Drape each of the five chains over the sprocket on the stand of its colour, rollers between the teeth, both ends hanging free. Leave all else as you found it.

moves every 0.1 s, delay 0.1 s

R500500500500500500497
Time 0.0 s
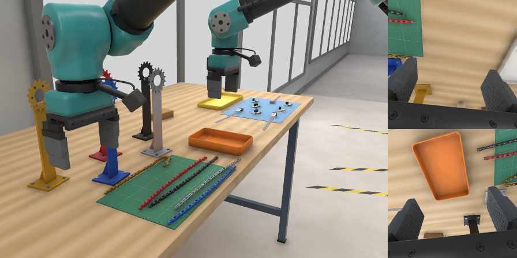C518 R521547489500600499447499415094 L454551383500600500446500416094

R500501499500499500500 L500500500500501500500
R499502498500497500480 L500499500500503500500
R496505493500492500500 L501497499500508500500
R492509487500485500464 L503495497500515500500
R488514481500478500500 L504493496500522500500
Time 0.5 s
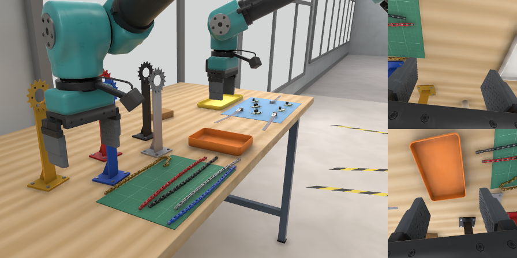C518 R520549487500600499455499411069 L455550383500600500439500421094

R485518477500472500464 L504491496500528500500
R484521475500469500500 L505490496500531500500
R484520474500469500479 L505490496500531500500
R484521474500468500500 L505490496500531500500
R484520475500469500500 L505490495500531500500
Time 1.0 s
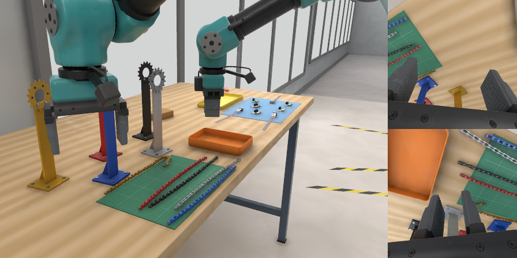C518 R512559474500600499509499400025 L457545381500600500406500465094

R484521474500469500500 L506490495500532500500
R484520473500468501500 L505490495500532500500
R484520474500469500500 L505490496500531500500
R484520475500469500500 L505490496500530500500
R485520477500472500500 L505491496500526500500
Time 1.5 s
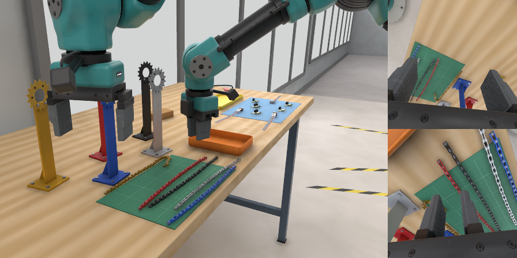C518 R502571459500600500565499424025 L460539378500600500403499525094

R487519480500476500500 L505492496500521500500
R491515485500482500500 L503494497499513500500
R495510491500490501500 L502496498499506500500
R498506497500496501500 L501498499500502499500
L500499500
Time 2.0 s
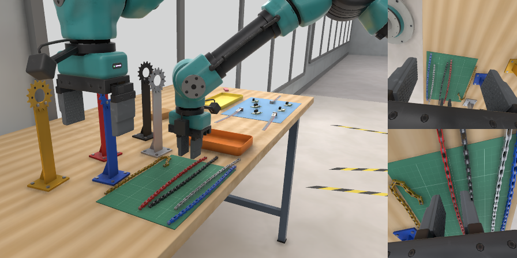C518 R497579451500600500586500450025 L462536376500600500414500551094

R500501500 L500500500500500500500
hold
hold
R500501500
R500505500
R500511500
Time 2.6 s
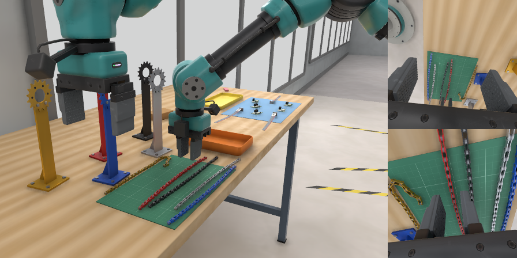C518 R497580451500600500587500450025 L462536376500600500414500551094

R499514500
R499515500500501500500
R499515500
R500513500
R500508500
